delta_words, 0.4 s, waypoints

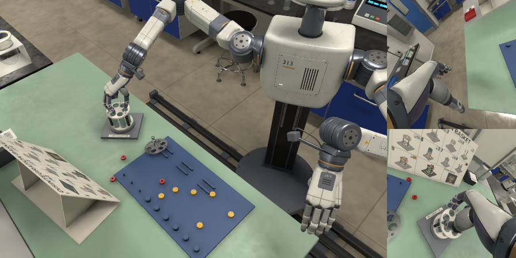R -345 856 914, -2 100 -9, -89 -5 -45, 37, tips 15 23 125, 24 74 126, 6 74 126, -10 40 66, -21 39 59. L 265 778 407, 0 100 0, 36 0 93, 96, tips 15 12 123, 21 -106 124, 4 -106 125, -13 -107 122, -28 -104 102. Base. Camera 1008, -4 74 67, 100 6 0

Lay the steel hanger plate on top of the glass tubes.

R right 64 down 21 near 42 tipnear 5 ccw 11 tipright 3 close 11t500504499i500494499m500495499r500500499l501500499 L right 0 B500500500
